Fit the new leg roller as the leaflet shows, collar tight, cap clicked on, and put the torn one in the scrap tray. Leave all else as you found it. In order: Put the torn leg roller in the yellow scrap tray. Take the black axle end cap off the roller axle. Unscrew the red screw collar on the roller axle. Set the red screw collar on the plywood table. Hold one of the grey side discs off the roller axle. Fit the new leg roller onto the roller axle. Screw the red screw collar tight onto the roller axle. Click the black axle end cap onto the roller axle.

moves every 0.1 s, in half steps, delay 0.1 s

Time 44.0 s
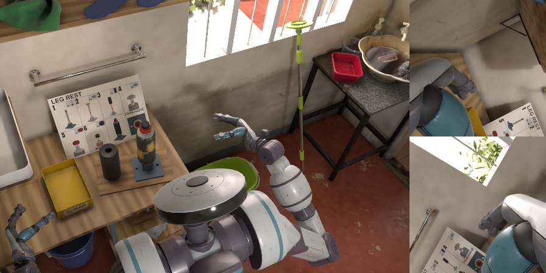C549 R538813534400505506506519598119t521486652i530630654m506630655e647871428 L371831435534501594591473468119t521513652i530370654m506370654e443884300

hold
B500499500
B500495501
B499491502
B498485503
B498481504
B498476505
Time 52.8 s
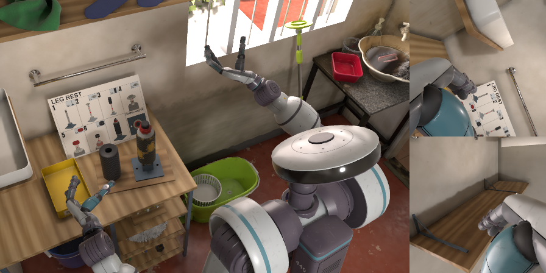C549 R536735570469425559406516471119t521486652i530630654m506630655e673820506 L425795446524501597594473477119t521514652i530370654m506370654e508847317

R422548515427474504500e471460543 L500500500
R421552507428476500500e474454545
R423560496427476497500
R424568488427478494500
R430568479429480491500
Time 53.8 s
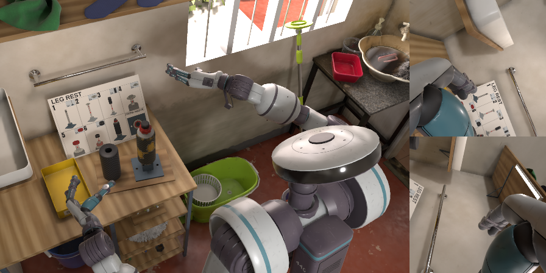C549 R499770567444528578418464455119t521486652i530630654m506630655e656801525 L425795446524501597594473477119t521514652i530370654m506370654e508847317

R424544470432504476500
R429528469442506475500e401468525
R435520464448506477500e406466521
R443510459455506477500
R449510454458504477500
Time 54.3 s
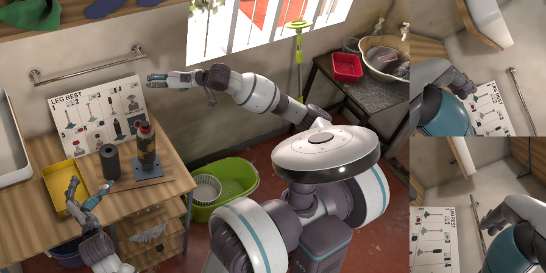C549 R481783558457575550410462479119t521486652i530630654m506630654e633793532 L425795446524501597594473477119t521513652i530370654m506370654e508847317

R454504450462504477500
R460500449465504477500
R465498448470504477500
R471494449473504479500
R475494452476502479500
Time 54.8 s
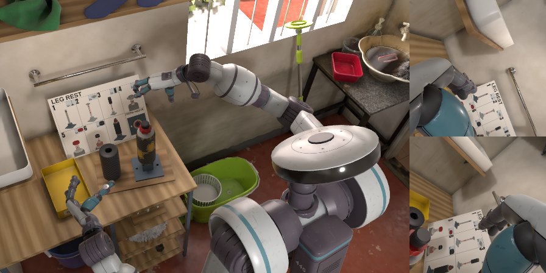C549 R471785545476594523403477493119t521486652i530630654m506630654e612786533 L425795446524501597594473477119t521514652i530370654m506370654e508847317

R480492455479502481500
R482488459482502483500
R487492462484502484500e461472498
R491490467487502487500
R492492473491502489500
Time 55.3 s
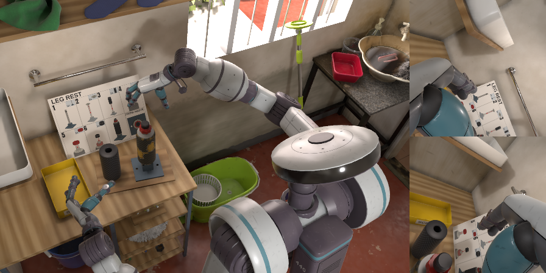C549 R467784533492599506400492497119t521486652i530630654m506630654e599779532 L425795446524501597594473477119t521513652i530370654m506370654e508847317

R493496478492500490500
R496494485496500492500
R497494491496500495500
R501498496
hold
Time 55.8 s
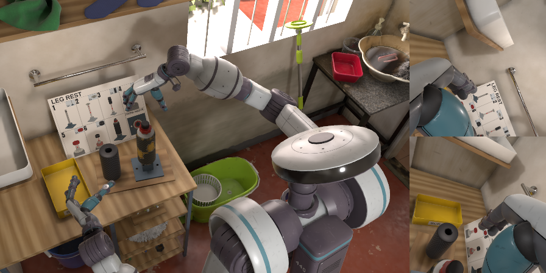C549 R465782527500600501400500498119t521486652i530630654m506630654e594776532 L425795446524501597594473477119t521513652i530370654m506370654e508847317

hold
hold
hold
R487516506t500502501i500498501m500498500 L507490519
R478530512t500505501i500495501m500494500 L515478542501498503500
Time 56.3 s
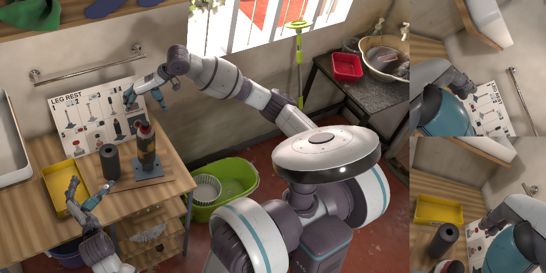C549 R465782527500600500400500499119t521486652i530630654m506630654e594776532 L425794446524501597594473477119t521513652i530370654m506370654e508847317

R477542513t500508501i500492501m500491500 L525460567499496504500
R484538513t500510501i500490500m500489500 L529448579497496505500
R492524509t500511500i500490500m500489500 L537438588496496507500
R498508503t500511500i500490500m500489500 L544444589496496509500
Rt500504500i500498500m500498500 L551456592496494509500
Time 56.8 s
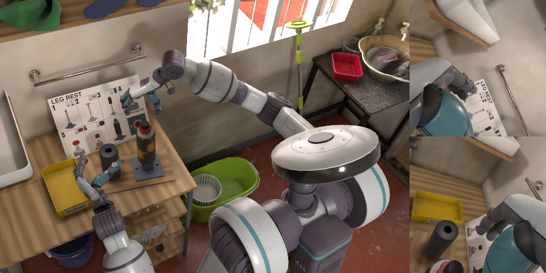C549 R461790530500600500400500499096t522500653i530616655m506616654e591779530 L432783464521504598595477480119t521514652i530370654m506370654e501851333

Rt500517501i500489501m500494500 L557474594495492511500
Rt500502500i500499500m500498500 L563498593495492511500
Rt500504500i500498500m500498500 L565524587494492513500
Rt500513499i500492500m500494500 L564550574494492513500
Rt500497499i500500499m500499500 L560568562495492511500e567520511
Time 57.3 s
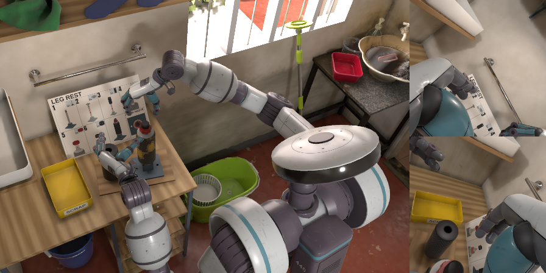C549 R461790530500600500400500499081t522509654i530610655m506611654e591779530 L446782487514510599598486488119t521514652i530370654m506370654e504857359

L553586547496494509500e557514476
L543596536496494509500e546508456
Rt500495500 L534606528497494508500e542506451
Rm500501500 L529606524497494508500e527500448
L524606521497496508500e533502457
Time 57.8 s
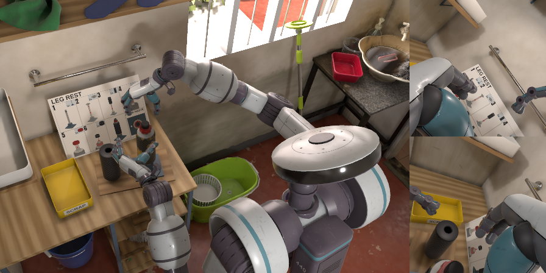C549 R461790530500600500400500498083t521506653i530610654m506609654e591779530 L457805498506515599600494494119t521514652i530370654m506370654e518861356

L519598518497496508500e525500466
L512580518497496505500e519500482
L506556516498496503500e506500492
L502530511499498502500
hold
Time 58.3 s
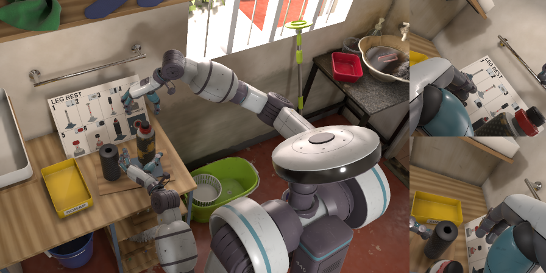C549 R461790530500600500400500499084t521506653i530610654m506610654e592778530 L461826502502517598600500498119t521514652i530370654m506370654e524861349

hold
hold
hold
R509512487t500504500i500495500m500497500 L499510516t500497501i500503501m500503500
R516524477t500506500i500493500m500495500 L499518538t500496501i500505501m500505500e485500526
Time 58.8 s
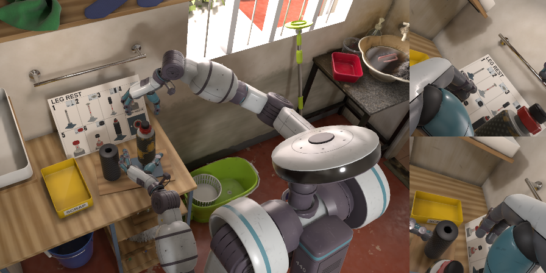C549 R461790530500600500400500499084t521506653i530610654m506610654e591779530 L461826503502517598600500498119t521514652i530370654m506370654e524861349

R514536478 L500524560t500496501m500505500e472500542
R507540490t500505500i500494500m500495500 L500522572t500496501i500505500m500505500e463498552
R499544497t500505500i500494500m500495500 L501524578t500494500i500505500m500505500e465498559
R500544500m500495500 L501518573m500505500e474500560
R500536500t500504500i500495500m500495500 L503512560t500496500i500505500m500505500e475498548
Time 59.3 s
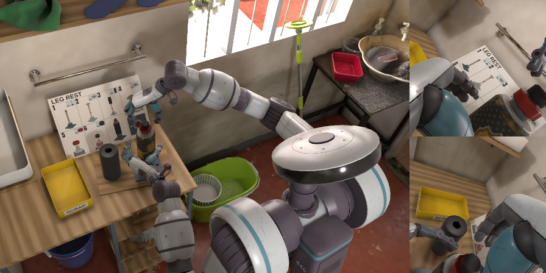C549 R463799526500600500400500498067t522514653i530599654m506602654e595784529 L460832519502517598600500498107t522506654i530379655m506378654e518861359

R502530501t500504500i500495500m500495500 L503508543t500496500i500504500m500505500e470494533
R500516500t500504500m500495500 L502502523t500495500i500504500m500505500e476494515
Rt500504500i500496500m500495500 Li500504500m500505500e488496504
Rt500504500i500496500m500495500 Lt500496500i500504500m500505500
Rt500504500i500496500m500495500 L498498499t500495500i500504500m500505500
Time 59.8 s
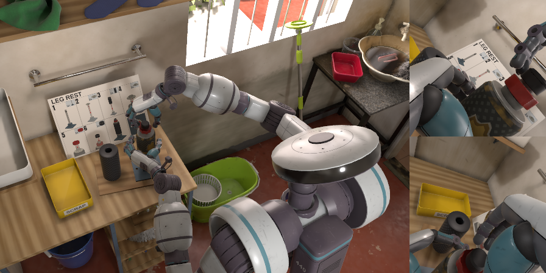C549 R464805526500600500400500498055t522519653i530593654m506595654e596788528 L461834527502517598600500498093t522499653i530386655m506385654e513860367

Rt500504500i500496500m500495500 Li500504500m500505500
Rt500504500i500496500m500495500 Lt500496500i500504500m500505500
Rt500504500i500496500m500495500 Lt500496500i500504500m500505500
Rt500504500i500496500m500495500 Lt499496500i500504500m500505500
Rt500504500i500497500m500495500 Lt499496500i500504500m500505500
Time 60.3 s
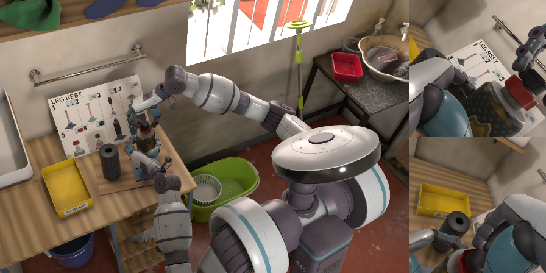C549 R464805526500600500400500498042t522525653i530587654m506587654e596788528 L460833527502517598600500498081t522493653i530392655m506393654e512860367

Rt500504500i500497500m500495500 Lt500501500i500504500m500505500
Rt500504500i500497500m500495500 Lt500501500i500504500m500505500
R500500500t500504500i500497500m500495500 Li500505500m499500500
Rt500504500i500497500m500495500 Li500505500m500499500
Rt499505500i500496500m500495500 Li500505500
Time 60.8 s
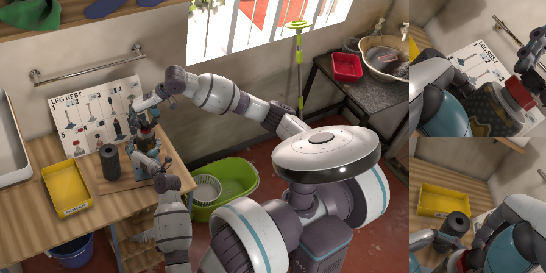C549 R463805526500600500400500498031t522530653i530582654m506580655e596788528 L460833527502517598600500498076t521494653i529398655m506397655e512860367

Rt499505500m499500500 Li501500500
Rt500506499m500497499 Lt501485500i500508499m500505499
Rt502519495i500489497m500493497 Lt502470498i500517498m500510499
Rt503526492i500484495m501490496 L500504500t502459495i499525496m500513498
Rt502524492 L500508500t502462495
Rt502527491i499482494m501488495 L500514500t502460493i499526495m500514497
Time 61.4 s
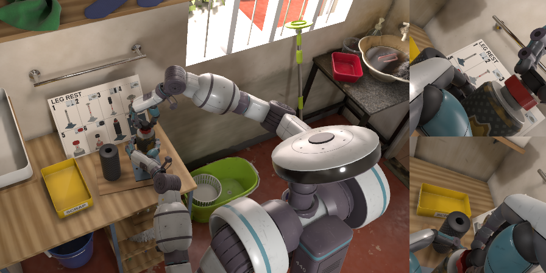C549 R464805526500600500400500498024t522535653i530580654m506578655e596788528 L461833527502517598600500498071t522491653i530401655m506399654e512860367

Rt502526492i499483495m500488496 L500518500
Rt502525493 L500518500
Rt503526491i499482494 Lt500461494
Rt503530490i499480493m501487495
Rt504534488i499478492m501486494
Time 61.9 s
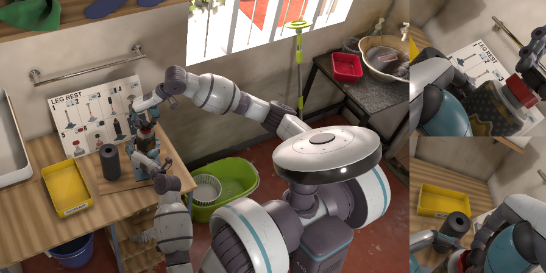C549 R464805526500600500400500498024t521535653i530579654m505578655e596788528 L461834527502517599600501498070t524490653i530401655m506399654e513860367

Rt504535487i500477492m501485494
R499498502
R499490502 L500518500t498461493
R499480502
R504462501 Lt500461493i499526495
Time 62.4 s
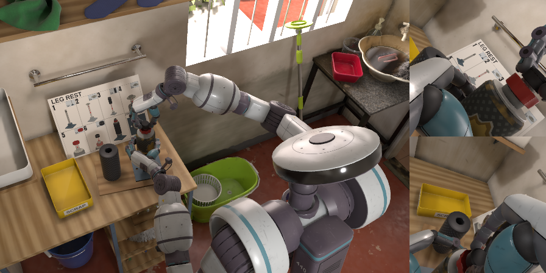C549 R464804526500600500400500498023t522535653i531579654m505577655e596788528 L461834527502516599600501498070t525490653i530401655m506399654e514860367

R516458498500496500500t503529490i499481493m502488495 L497518501
R547466491500490500500t502524493i499484495m502489496
R579484483500484500500
R598512476500478500500t502528491i499482494m501488495 L500518500
R599538478498472499500t502532488i499480492m500487494e594530507
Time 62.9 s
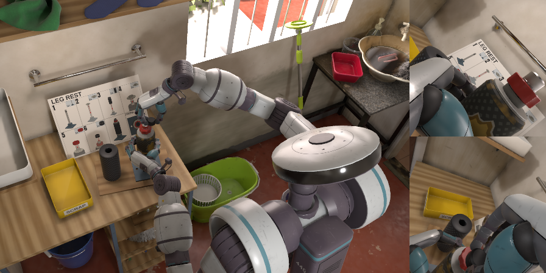C549 R473797524500600501400500493023t523535653i531579654m506578655e603786531 L461834527502516599600501498070t526490653i531401655m506399654e514860367

R587566479498468499500t503536486i498478491m500486493e587538500 L499520502
R573586481498468499500e576542491
R557602480497468498500m501486494
R548604482498468499500 L497516501
R539610481498470499500 L498512496
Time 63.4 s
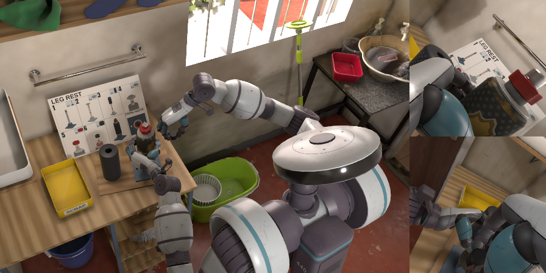C549 R494813518499600501406500467023t523535653i529579654m505577654e624796530 L461836527502517599600501498069t528489653i531401654m506399654e514861367

R535612480499474497500t501529490i500481493m502488495 L498516496
R533612479499476497500t500524492i500484495m502490496 L498518499
R532610481500478500500 L497520498
R532612481498480499500
R529612481498482499500 L497520498
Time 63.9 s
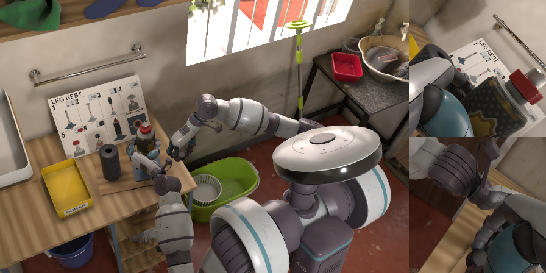C549 R503841513500600500416500446023t523535653i529579654m506577655e633808524 L461836527502516599600501498069t528489653i531401654m506399654e515861367

R526612483500484500500 L497522498
R523610487500486500500e520532477
R516598491500490500500e512526482 L498520499497500498500
R507580497500494500500
R498560499t500528491i500481494m501488495 L497520498
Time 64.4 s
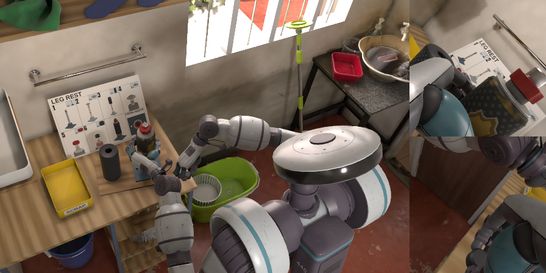C549 R510868509500600500424500435023t523535653i529579654m506577655e639817517 L461836527502516599600501498069t529489653i531401655m506399654e515861367

R497544501t499525493i500484495m501490496
R498528503t500526492i500483495m501489496
R499520502t500525492i499484495
R497510501i499485495
hold
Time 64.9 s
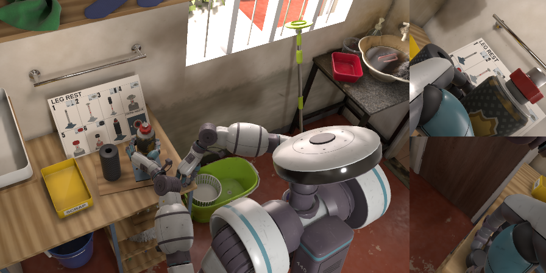C549 R511879509500600500424500435023t522534653i530579654m506577655e638820515 L461836527502516599600501498069t529489653i531401655m506399654e515861367

Rt501527491i499484494
Rt502531489i499481493m501488494
Rt502534488i500479492m501486494
Rt501518495i500489497m500493497
Rt500499500i500500501m500500501
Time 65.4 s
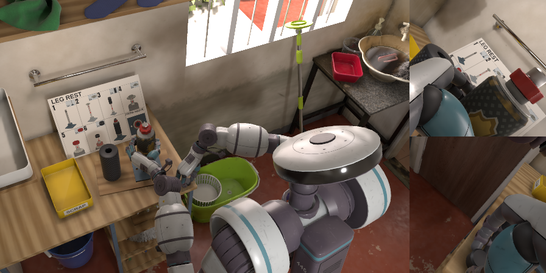C549 R511879509500600500424500435023t522534653i530579654m506577655e638820514 L461836527502516599600501498069t529489653i531401655m506399654e515861367

R499500502i499501500m500501500
Rt500499500i499501500
R498500503m500501500
R496498502t500500499i500501500m500501500
R496486502t500496500i500505500m500505500
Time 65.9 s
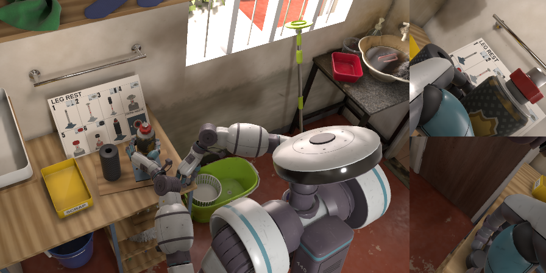C549 R511879509500600500424500435028t522532653i530581655m506579655e638820515 L461836527502516599600501498069t529489653i531401655m506399654e515861367

R497464501t500492500i500510500m500513499
R496438502500502500500t500489500i500513500m500515499
R495416504500506500500t500489500i500512500m500513499
R490402508500512500500t500490500i500511500m500510500
R483394515498518499500t500490500i500510500m500509500
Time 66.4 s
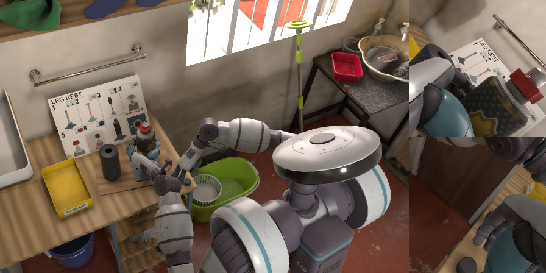C549 R510867509499600500423500436052t521522653i530594655m506594654e639817517 L461836527502516599600501498069t529489653i531401655m506399654e515861367

R478394519499522497500t500489500i500511500m500510500 L497522498
R473394523499524497500t500491500i500509500m500509500e483458529
R471394522500526500500t500495500i500505500e481458528
R473394523500528500500
R472396520500528500500
